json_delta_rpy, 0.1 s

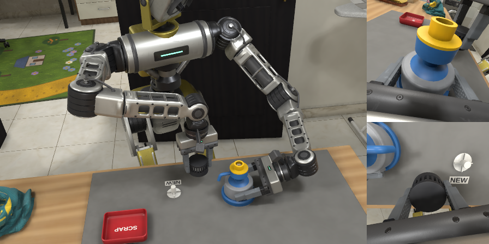R 390 -31 80, 0 0 -100, -3 -100 0, 59. L 483 50 48, -26 -92 -29, -96 27 0, 84. Base. Camera 1223 -329 866, -78 25 -58, 34 94 -6

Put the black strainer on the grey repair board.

{"right": {"position": {"x": -0.1, "y": -0.5, "z": -11.5}, "rotation": {"roll": 0.0, "pitch": 0.1, "yaw": -0.4}, "grip": 0.44}, "left": {"grip": 0.67}}
